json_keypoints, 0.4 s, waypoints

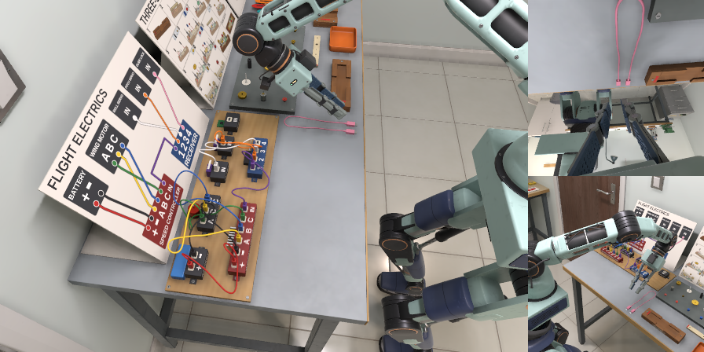R 396 -214 98, -75 0 -66, 13 -98 -14, 24. Base. Camera 478 473 764, 8 -57 -82, -99 -13 -1
{"arm": {"points": [485.6, -213.5, 178.0, 393.0, -191.9, 101.6, 398.5, -235.2, 95.3]}, "base": [0.0, 0.0, 0.000]}

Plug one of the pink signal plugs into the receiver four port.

{"arm": {"points": [469.6, -227.7, 115.6, 369.1, -201.5, 51.5, 367.2, -245.6, 51.7]}, "base": [0.1, 0.0, 0.000]}
